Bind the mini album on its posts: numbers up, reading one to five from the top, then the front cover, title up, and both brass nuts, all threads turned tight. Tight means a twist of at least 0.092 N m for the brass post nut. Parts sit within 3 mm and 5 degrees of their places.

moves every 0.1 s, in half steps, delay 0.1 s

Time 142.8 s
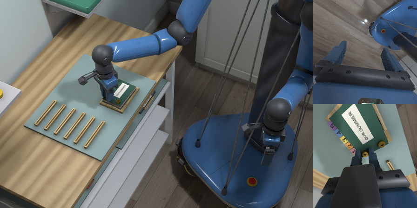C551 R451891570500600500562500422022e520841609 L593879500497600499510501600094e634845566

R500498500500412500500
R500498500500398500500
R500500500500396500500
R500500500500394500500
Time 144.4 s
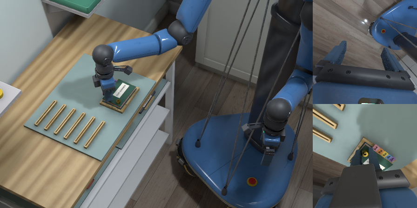C551 R451891570500600500458500591022e520842609 L593879500497600499510501600094e634845566

R500498500500394500500
R500498500500394500500
R500500500500396500500
R502500501500396500500
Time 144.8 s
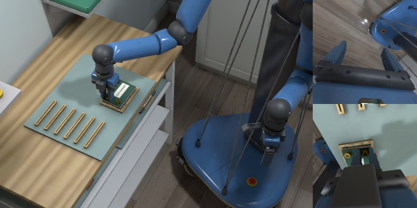C551 R451891570500600500406500533022e520841609 L593879500497600499510501600094e634845566

R500498500502394501500
R500498500502394501500
R500500500500394500500
R500500500500396500500
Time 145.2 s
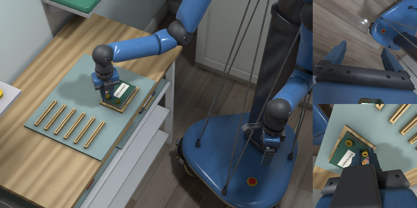C551 R451891570500600500410500456022e520841609 L593879500497600499510501600094e634845566

R500500500500396500500
R500500500500396500500
R500498500500394500500
R500498500500394500500
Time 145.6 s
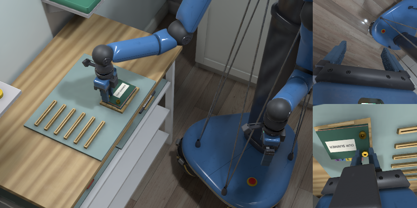C551 R451891570500600500468500405022e520841609 L593879500497600499510501600094e634845566

R500500500500402500500
R502500501500440500500
R502498501500478500500
hold
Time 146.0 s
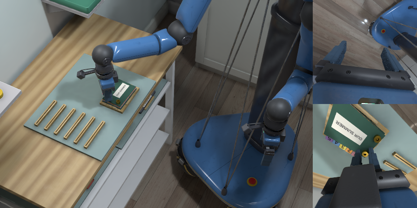C551 R451891570500600500533500406022e520841609 L593879500497600499510501600094e634845566

R500500500500500500494
hold
hold
hold
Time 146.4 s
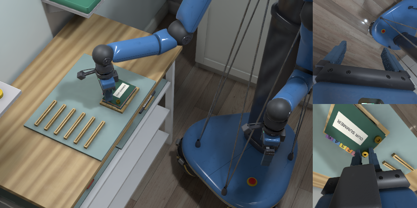C551 R451891570500600500535500406021e520841609 L593879500497600499510501600094e634845566

R500500500500500500494
hold
R500500500500508500500
R500500500500544500500
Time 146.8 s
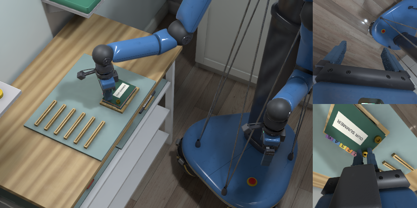C551 R451891570500600500534500406015e520841609 L593879500497600499510501600094e634845566

R500500500500584500495
R500500500500602500504
R500500500500606500500
R500500500500606500500
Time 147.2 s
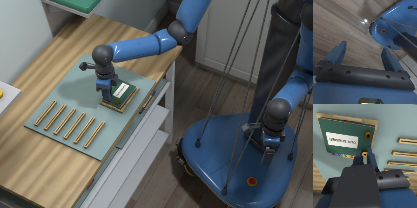C551 R451891570500600500473500404015e520841609 L593879500497600499510501600094e634845566

R499500502500604500500
R499500502500604500500
R499500502500606500500
R500500500500606500500
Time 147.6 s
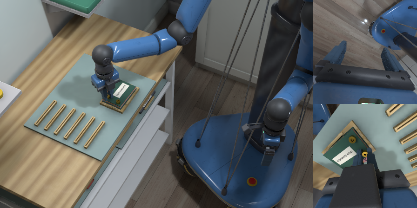C551 R451891570500600500413500451015e520841609 L593879500497600499510501600094e634845566

R500500500500606500500
R500500500500606500500
R502500501500604500500
R502500501500604500500
